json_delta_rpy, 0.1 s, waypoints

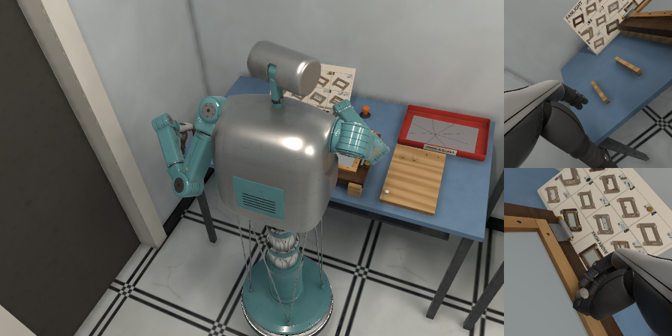R 553 -47 97, 0 -1 -100, 90 43 0, 17, tips 16 31 124, 24 64 125, 5 63 125. L 151 490 196, 0 0 -100, -100 0 0, 96, tips 15 12 123, 21 -106 124, 4 -106 125. Base. Camera -910 -423 1401, 60 35 -72, 41 -91 -9

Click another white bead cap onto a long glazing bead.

{"right": {"position": {"x": 0.1, "y": 0.2, "z": -0.3}, "rotation": {"roll": 0.7, "pitch": -0.1, "yaw": -0.5}, "grip": 0.31, "thumb": {"thumb_x": -1.0, "thumb_y": -6.0, "thumb_z": 0.0}, "index": {"index_x": 0.0, "index_y": 5.0, "index_z": 0.0}, "middle": {"middle_x": 1.0, "middle_y": 6.7, "middle_z": 0.1}}, "left": {"position": {"x": 0.4, "y": 0.1, "z": -0.1}}, "base": {"forward": 0.3, "left": 0.4, "turn_left": 0.0}}
